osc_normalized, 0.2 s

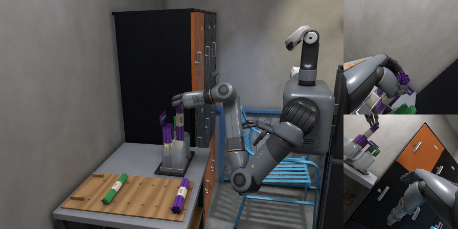R 292 -271 62, 78 1 -62, 62 0 78, 96, tips 17 -13 122, 29 106 123, 6 107 125, -18 107 121. L 555 84 332, 71 -59 -38, -64 -77 -1, 31, tips 17 -23 123, 26 -71 124, 6 -70 125, -14 -43 57. Base. Camera 136 1256 663, 35 -89 -30, -93 -36 -4

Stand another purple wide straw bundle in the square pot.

[0.000, 0.000, 0.000, 0.000, 0.000, 0.000, -1.00, 0.000, 0.000, 0.000, 0.000, 0.000, 0.000, 0.000, 0.000, 0.000, 0.000, 0.000, 0.000, 0.023, 0.027, -0.089, 0.000, 0.000, 0.000, 0.67, 0.000, 0.000, 0.000, 0.000, 0.000, 0.000, 0.000, 0.000, 0.000, 0.000, 0.000, 0.000, 0.000, 0.000, 0.000]
